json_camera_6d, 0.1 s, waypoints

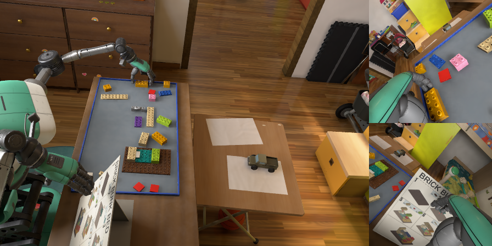R -329 171 893, -12 70 71, 99 6 10, 96, tips 15 -12 123, 21 106 124, 4 106 125, -13 107 122, -28 104 102. L -217 -210 1602, -12 70 70, -99 -5 -12, 75, tips 15 -2 124, 24 -92 126, 6 -92 125, -10 -40 66, -22 -39 60. Base. Camera 1821, 11 -70 -71
{"right": {"position": [-0.329, 0.171, 0.893], "rotation": [-0.028, -0.715, 0.699, 0.993, 0.061, 0.103], "gripper": 0.096, "thumb": [0.015, -0.012, 0.123], "index": [0.021, 0.106, 0.124], "middle": [0.004, 0.106, 0.125], "ring": [-0.013, 0.107, 0.122], "little": [-0.028, 0.104, 0.102]}, "left": {"position": [-0.217, -0.210, 1.602], "rotation": [0.050, 0.713, -0.699, -0.991, -0.051, -0.123], "gripper": 0.075, "thumb": [0.015, -0.002, 0.124], "index": [0.024, -0.092, 0.126], "middle": [0.006, -0.092, 0.125], "ring": [-0.010, -0.040, 0.066], "little": [-0.022, -0.039, 0.060]}, "base": [0.000, 0.000, 0.000]}

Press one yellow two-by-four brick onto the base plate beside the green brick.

{"right": {"position": [-0.328, 0.170, 0.892], "rotation": [-0.028, -0.715, 0.699, 0.993, 0.061, 0.102], "gripper": 0.096, "thumb": [0.015, -0.012, 0.123], "index": [0.021, 0.106, 0.124], "middle": [0.004, 0.106, 0.125], "ring": [-0.013, 0.107, 0.122], "little": [-0.028, 0.104, 0.102]}, "left": {"position": [-0.217, -0.207, 1.605], "rotation": [0.058, 0.713, -0.698, -0.991, -0.045, -0.128], "gripper": 0.075, "thumb": [0.015, -0.002, 0.124], "index": [0.024, -0.092, 0.126], "middle": [0.006, -0.092, 0.125], "ring": [-0.010, -0.041, 0.066], "little": [-0.021, -0.039, 0.060]}, "base": [0.000, 0.000, 0.000]}
